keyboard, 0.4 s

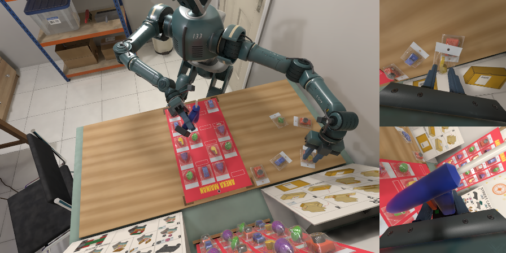R -25 662 394, 49 29 -83, -14 -91 -40, 43. L 450 747 288, -9 97 -21, 93 0 -37, 27. Base. Camera 1661, -4 86 51, 100 5 0

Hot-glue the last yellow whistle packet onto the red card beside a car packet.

R> x3 L> a119 w30 e32 x2
